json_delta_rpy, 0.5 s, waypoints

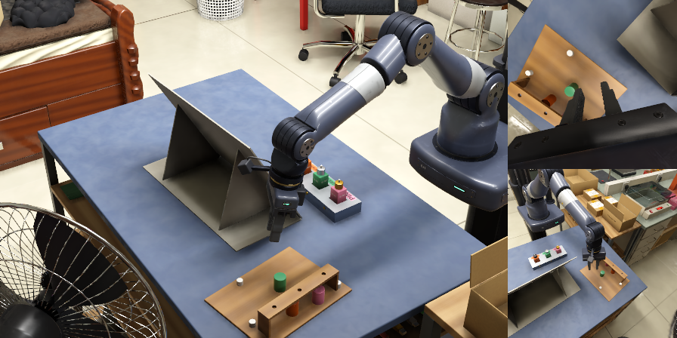R 711 20 112, 18 -5 -98, -52 -85 -5, 30. Base. Camera 1508 997 1150, -50 -65 -57, -79 61 -1

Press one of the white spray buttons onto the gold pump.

{"arm": {"position": {"x": 82.1, "y": -4.0, "z": -46.8}, "rotation": {"roll": -4.5, "pitch": -2.1, "yaw": 15.3}}, "base": {"forward": 0.0, "left": -0.1, "turn_left": 0.0}}
